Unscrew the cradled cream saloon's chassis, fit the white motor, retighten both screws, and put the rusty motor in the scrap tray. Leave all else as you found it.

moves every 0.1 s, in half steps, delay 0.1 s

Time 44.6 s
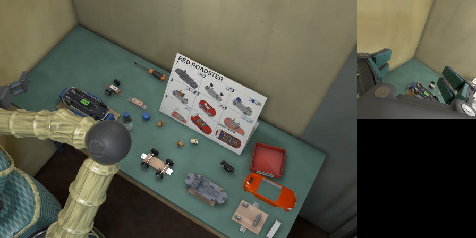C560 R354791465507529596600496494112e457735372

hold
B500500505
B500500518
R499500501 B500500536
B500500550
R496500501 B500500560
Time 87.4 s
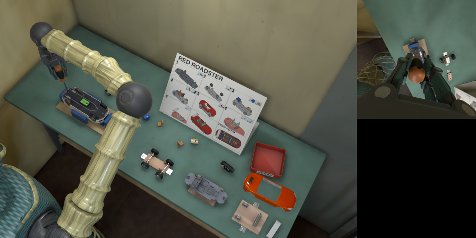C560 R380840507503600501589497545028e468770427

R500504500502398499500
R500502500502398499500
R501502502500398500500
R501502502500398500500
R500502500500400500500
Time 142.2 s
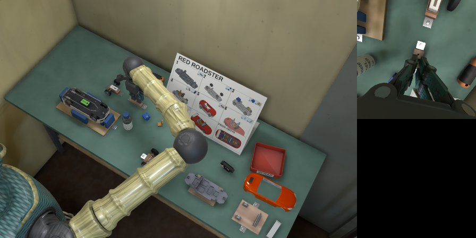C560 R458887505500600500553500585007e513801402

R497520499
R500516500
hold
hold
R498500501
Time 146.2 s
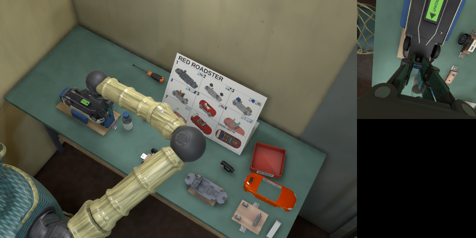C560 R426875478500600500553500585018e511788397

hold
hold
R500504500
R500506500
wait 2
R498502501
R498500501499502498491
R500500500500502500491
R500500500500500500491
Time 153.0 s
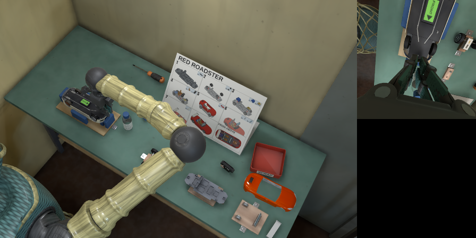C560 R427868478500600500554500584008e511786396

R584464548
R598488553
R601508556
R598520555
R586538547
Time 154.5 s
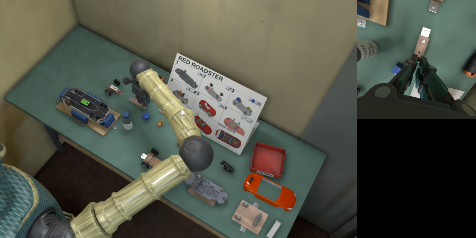C560 R465885500500600500553500585008e518801394

R489528509
R492524506
R496518502
R498514501
R498508501
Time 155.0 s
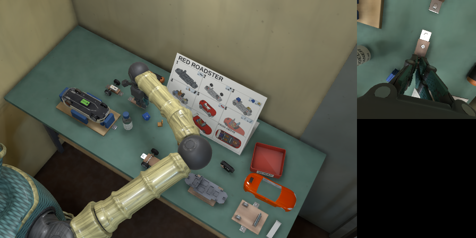C560 R463891501500600500553500585008e517804397

hold
hold
R500498500500502500510
hold
R500500500
hold
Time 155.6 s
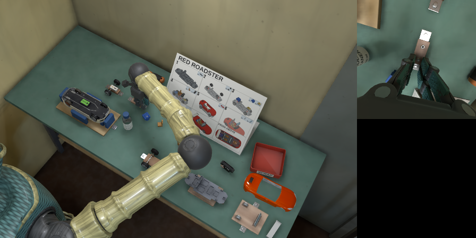C560 R463892501500600500554500584018e517804398

hold
hold
hold
hold
hold
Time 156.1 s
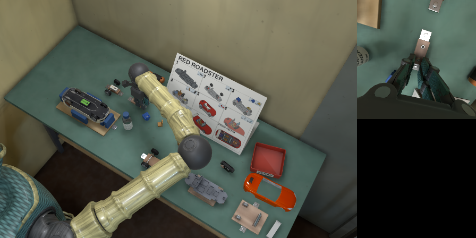C560 R463892501500600500554500584018e517804398

hold
hold
hold
hold
hold
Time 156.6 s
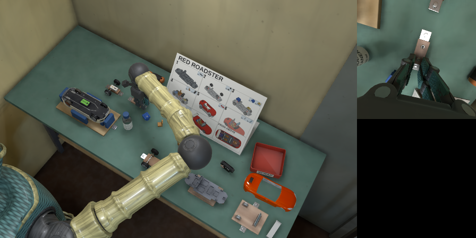C560 R463892501500600500554500584018e517804398

hold
hold
hold
hold
hold
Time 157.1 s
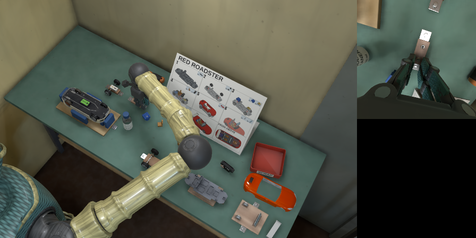C560 R463892501500600500554500584018e517804398

R500478500501500502500
R497454499504500505500
R488422497508500509500
R472402495512498517527
R441402491516498528500
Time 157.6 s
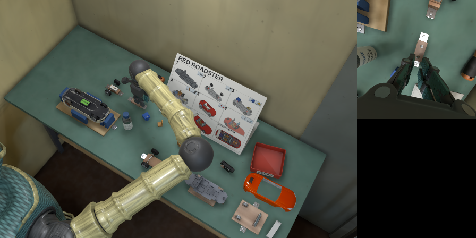C560 R462883501496600503554499584018e518801394

R415424485520500535500e525512458
R394452481523500538500e528530464
R379474479525500542500
R375488478525500542500
R375492478526500543500
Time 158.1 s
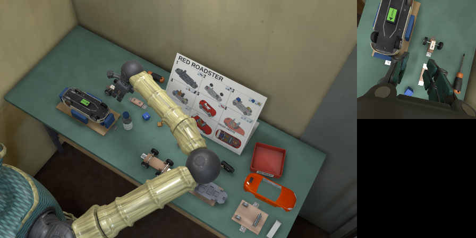C560 R438864497466591522554499584045e524804384

R377494477526500543500
R384496479524500540500
R412502484519500529500
R447510488512498519500
R475510493505498511500
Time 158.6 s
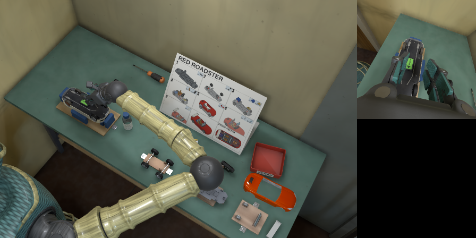C560 R408863492439568540554499584045e527814383

R493506499
hold
hold
hold
hold
hold
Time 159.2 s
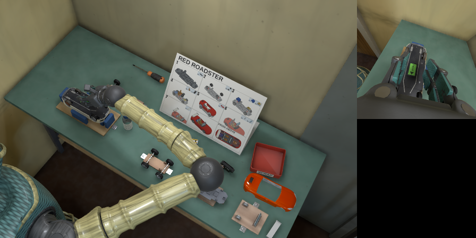C560 R405864491435564541554500584045e527817383

R498502501
hold
hold
hold
R491508504
R484518507500498500500
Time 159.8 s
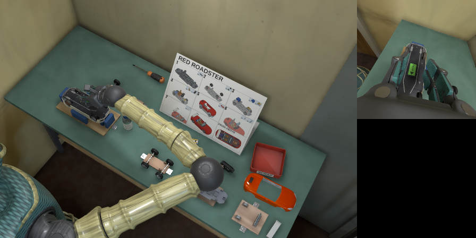C560 R405864491435564541554500584045e527817383

R478526510500496500500
R480530509500496500500
R487526506
R495520502
R497512499
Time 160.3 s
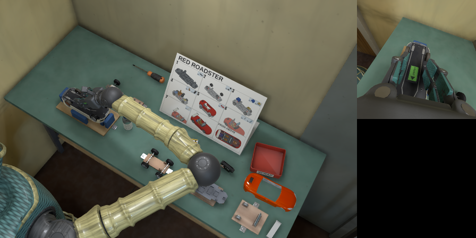C560 R400871493434564539552500586045e525819389

hold
hold
R500498500500500500460
R500498500500500500460
R500500500500500500460
R500500500500500500467
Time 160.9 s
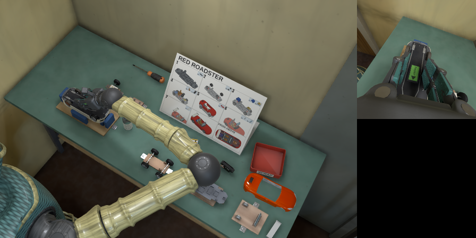C560 R400872493434564539552500586033e525820389

hold
hold
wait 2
R498490501
R497478497
R488468483
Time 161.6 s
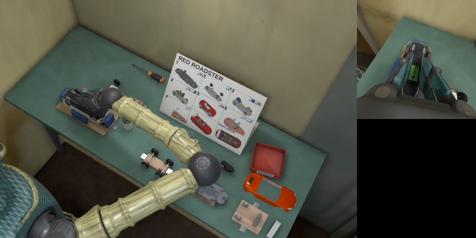C560 R400872493434564539552500586026e525820389

R478466466
R465478439
R451498419500498500500e502474484
R449520413e501482488
R453542422e498494501
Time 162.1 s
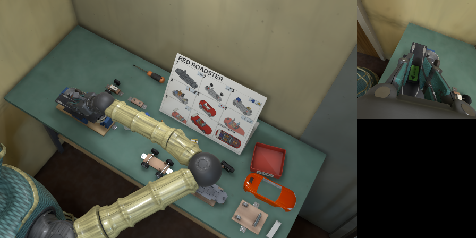C560 R393866480434564540552500586026e525812385

R470570452e500518511
R488590481e500544520
R499578498
R500550500
R499522498
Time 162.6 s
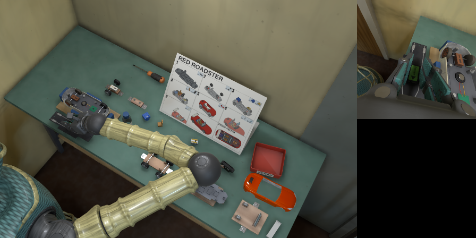C560 R386884469434564539551500586026e525818388

R500506500
hold
hold
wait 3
R498498501
hold
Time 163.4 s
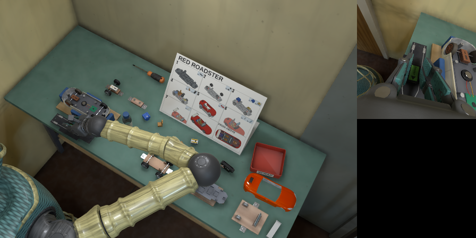C560 R386887469434564539551500586026e525820389

hold
hold
R499510498
R499520498
R500522500
R500518500
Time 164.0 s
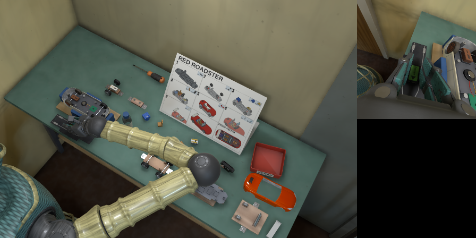C560 R386889469434564539551500586026e525821389

R500510500
hold
hold
R500500500
R500500500500502500510
R498500501500500500509
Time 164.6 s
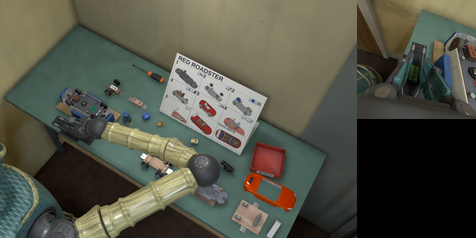C560 R386891469434564539551500586026e525822389

hold
hold
hold
hold
R500478500
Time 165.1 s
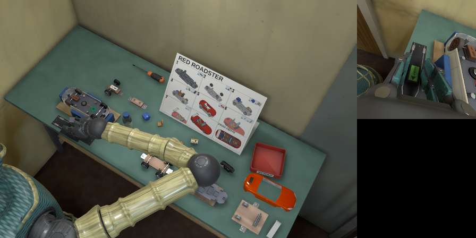C560 R386891469434564539551500586035e525822389

R500452500
R501420506e500450485
R502398519500500500497e496446486
R509400546e490454498
R515418574e487478515
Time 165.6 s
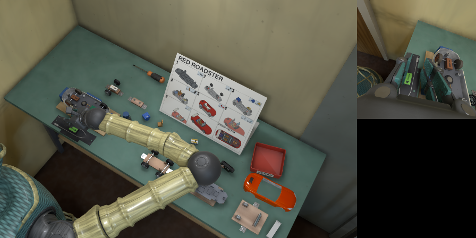C560 R387872472434564539551500586032e525812387

R519452599500500500500e484504533
R523480608e482524545
R517502584
R512512552
R506510524
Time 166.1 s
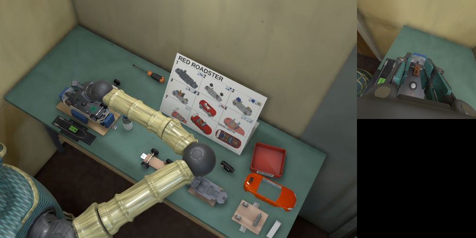C560 R392864496434564538551500586032e521813395

hold
hold
hold
R493514505
R486526508
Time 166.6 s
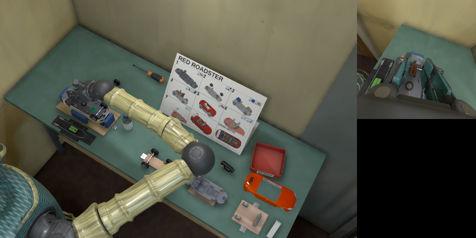C560 R392865498434564539551500586032e520814396

R483534512500502500500
R485536511
R489532505
R495526502
R498512501
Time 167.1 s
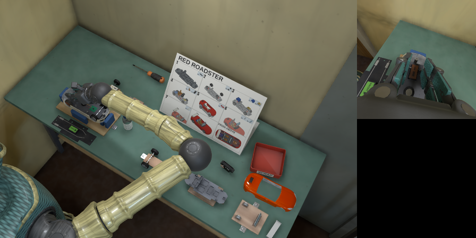C560 R389874500434564540552500586032e518817401

hold
hold
R500500500500500500468
hold
hold
hold
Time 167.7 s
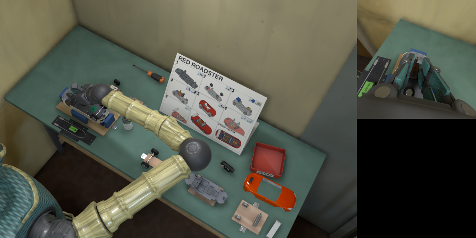C560 R389875500434564540552500586018e518817402

hold
hold
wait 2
R499484498
R499466498500502500500
R500436500499508498500
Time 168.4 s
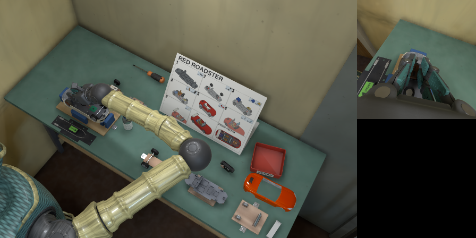C560 R389874500434564540552500586017e518817401

R502410499499512498500
R518394492499520498500
R542396482500528500500
R575422467500534500500
R601454456497536499500
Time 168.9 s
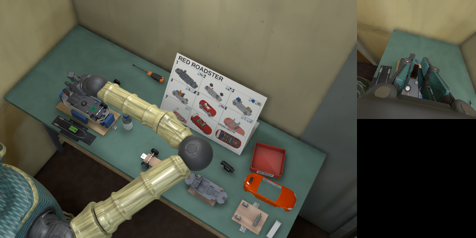C560 R393850499442565549565500576017e518798392

R614480450497536499500e538482387
R618494451497536499500e541500384
R618502451497536499500e536510388
R617502449497536497500e531516391
R617502449497536497500
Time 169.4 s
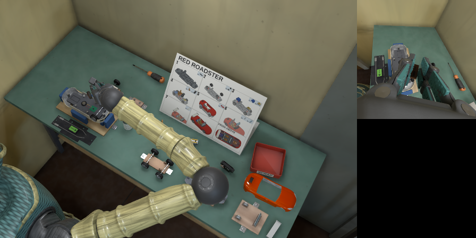C560 R424844485462566565587501550017e528793361

R619502448499536498500
R620502450497536499500
R617502449497536499500
R620502450497536497500e511542406
R619504448497536497500
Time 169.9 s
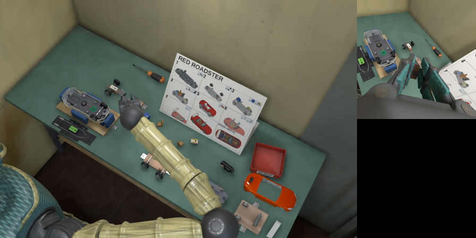C560 R457844471486567573598501518017e534801330

R620504450497536499500
R617502449497538499500
R619500448496538500500
R619502448496536500500
R619502448497536499500
